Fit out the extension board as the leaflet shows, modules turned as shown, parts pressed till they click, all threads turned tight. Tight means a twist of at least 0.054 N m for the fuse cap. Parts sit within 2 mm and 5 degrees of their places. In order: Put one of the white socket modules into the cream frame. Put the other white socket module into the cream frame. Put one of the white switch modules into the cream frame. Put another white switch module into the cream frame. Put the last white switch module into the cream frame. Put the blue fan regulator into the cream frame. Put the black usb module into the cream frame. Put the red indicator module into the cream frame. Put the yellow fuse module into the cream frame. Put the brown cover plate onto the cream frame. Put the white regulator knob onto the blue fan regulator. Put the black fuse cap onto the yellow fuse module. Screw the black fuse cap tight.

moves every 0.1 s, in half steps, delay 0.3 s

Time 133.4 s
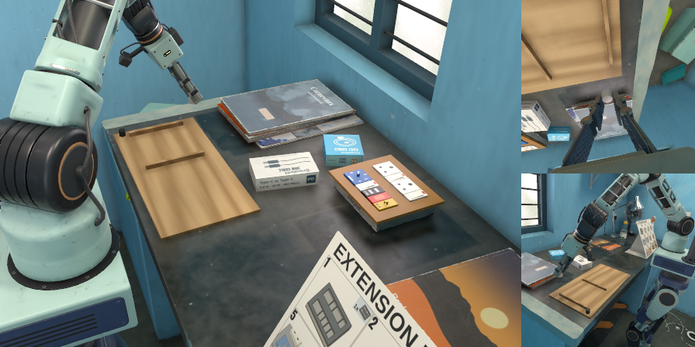C535 R461649546540589523450499587022e450541459

R622500411497522501500
R622500410500522500500
R624500412500524500500
R622500411498524499500
R623500409498522499500
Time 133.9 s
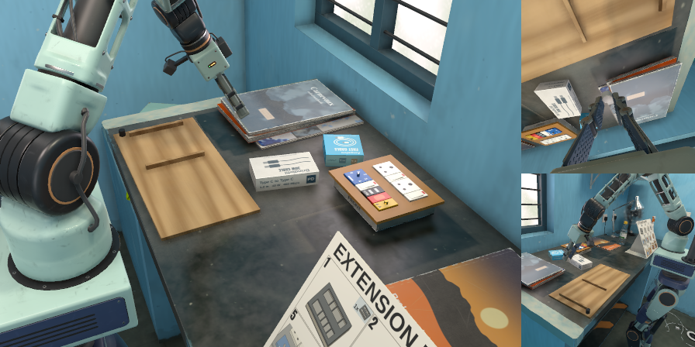C535 R492648524544589515467500595022e460531447

R622500411500522500500
R622500411500522500500
R620500414498522499500
R610500422498520499500
R590502433498516499500
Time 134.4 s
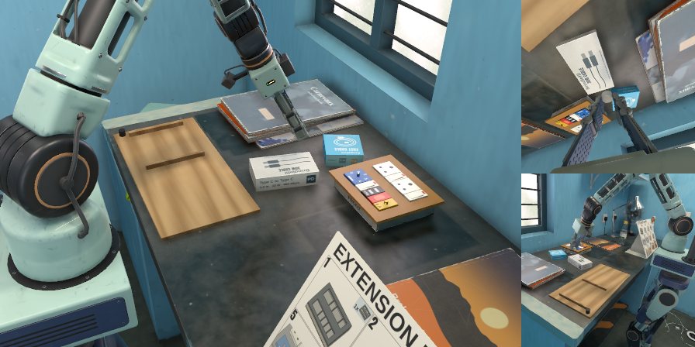C535 R525648499546589506488500599022e471527435

R570506448501512498500
R545516468501508498500
R524526485500504500500
R509526494498502499500
R501518498
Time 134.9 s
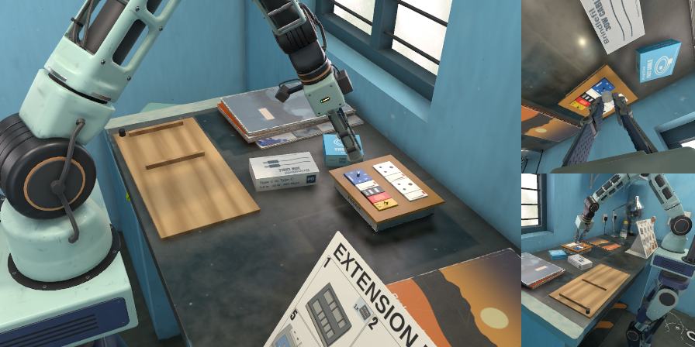C535 R550649481546589498503500600022e480529428

hold
hold
R500500500
hold
hold
